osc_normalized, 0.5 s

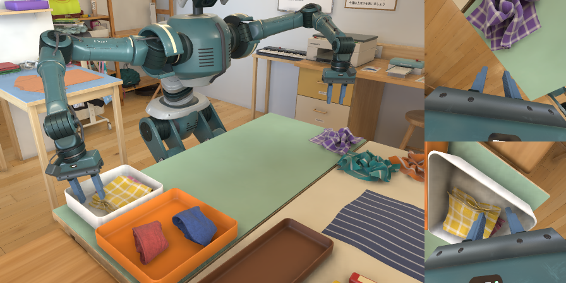R 242 -622 33, 15 15 -98, -70 -68 -21, 44. L 468 295 119, -1 0 -100, -77 -63 1, 35. Base. Camera 1028 -982 565, -62 66 -42, 73 69 -1

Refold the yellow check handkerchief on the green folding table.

[0.003, 0.002, -0.050, -0.014, 0.021, 0.005, 0.19, 0.000, 0.000, 0.000, 0.000, 0.000, 0.000, 0.37, 0.000, 0.000, 0.000]
